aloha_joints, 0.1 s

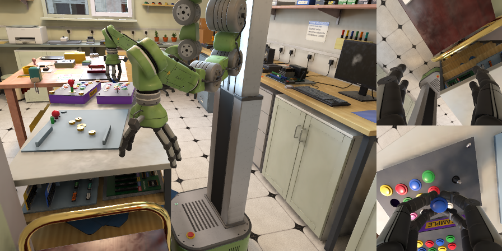R joints 38 -7 65 58 112 157 15, 422 -463 113, 0 0 -100, 53 85 1, 3, tips 19 -10 145, 18 9 144, -18 8 144, -18 -9 144. L joints 38 -12 82 45 116 152 -140, 417 462 138, 0 0 -100, 79 -62 0, 126, tips 18 74 147, 18 -74 147, -18 -74 147, -18 74 147. Torso joints 751. Base. Camera 536 1050 494, -33 -85 -41, -94 34 3
[0.670, -0.214, 1.426, 0.786, 2.032, 2.658, -2.445, 1.00, 0.018, 0.074, 0.147, 0.018, -0.074, 0.147, -0.018, -0.074, 0.147, -0.018, 0.074, 0.147, 0.666, -0.117, 1.132, 1.016, 1.957, 2.749, 0.269, 0.03, 0.019, -0.010, 0.145, 0.018, 0.009, 0.144, -0.018, 0.008, 0.144, -0.018, -0.009, 0.144, 0.751, 0.000, 0.000, 0.000]

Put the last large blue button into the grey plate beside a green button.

[0.669, -0.215, 1.426, 0.786, 2.031, 2.657, -2.445, 1.00, 0.018, 0.074, 0.147, 0.018, -0.074, 0.147, -0.018, -0.074, 0.147, -0.018, 0.074, 0.147, 0.795, 0.011, 1.004, 0.974, 2.050, 2.630, 0.183, 0.00, 0.018, -0.005, 0.142, 0.018, 0.003, 0.141, -0.018, 0.000, 0.141, -0.018, -0.003, 0.141, 0.751, 0.000, 0.000, 0.000]
